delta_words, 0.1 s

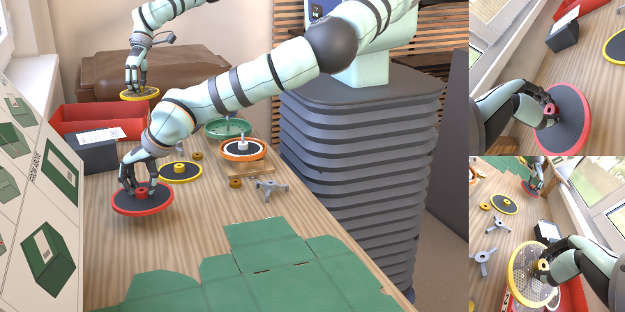R -279 387 1304, 0 100 0, -39 0 -92, 18, tips 13 23 104, 21 53 105, 6 53 105. L -195 462 838, 0 100 0, 95 0 -31, 18, tips 13 -23 104, 20 -53 105, 5 -54 106. Base. Camera 529, -1 42 91, 100 2 0

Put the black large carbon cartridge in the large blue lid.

R left 41 down 14 away 13 cw 1 close 15t502521493i498490497m499489496 L right 10 up 24 away 45 tipaway 1 cw 4 close 15t501479493i498509497m500511495 B500500500
